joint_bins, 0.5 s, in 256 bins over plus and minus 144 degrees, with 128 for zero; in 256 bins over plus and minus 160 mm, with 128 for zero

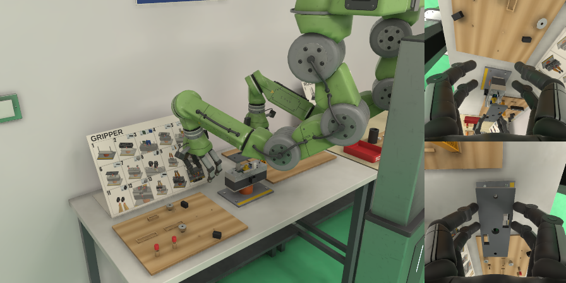R joints -25 -8 47 77 111 157 -35, 442 -29 173, 0 -1 -100, -99 14 0, 53, tips 19 -34 146, 18 36 146, -18 35 146, -18 -35 146. L joints 19 -28 71 70 133 152 -71, 425 250 188, 3 -26 -96, 100 9 0, 60, tips 18 38 146, 18 -38 147, -18 -38 147, -18 38 147. Torso joints 814. Base. Camera -383 977 762, 67 -63 -40, -69 -72 -2

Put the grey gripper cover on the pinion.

127 130 123 130 132 124 133 78 128 128 128 128 128 128 128 128 128 128 128 128 128 128 128 128 128 128 128 123 128 128 128 128 128 128 128 128 128 128 128 128 128 128 128 128
